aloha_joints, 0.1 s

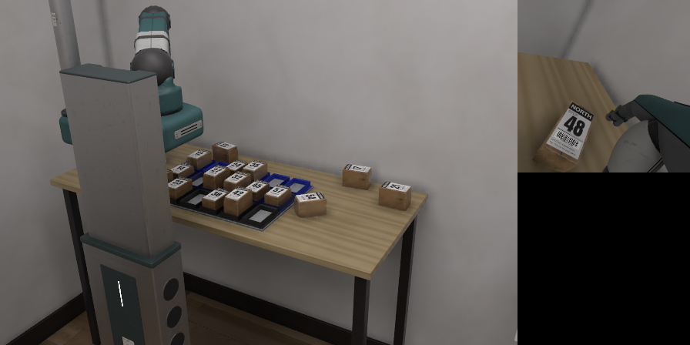R joints -40 71 83 -10 9, 534 427 94, -6 7 -100, 84 55 -1, 96, tips 15 -20 119, 21 111 122, 4 114 121. Torso joints 862. Base. Camera -978 -1007 851, 76 50 -40, 54 -84 -3
[-0.701, 1.235, 1.447, -0.180, 0.153, 1.00, 0.015, -0.020, 0.119, 0.021, 0.111, 0.122, 0.004, 0.114, 0.121, 0.862, 0.000, 0.000, 0.000]

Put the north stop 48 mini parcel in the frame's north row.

[-0.761, 1.323, 1.254, -0.052, 0.045, 1.00, 0.015, -0.021, 0.119, 0.021, 0.115, 0.119, 0.004, 0.113, 0.122, 0.862, 0.000, 0.000, 0.000]
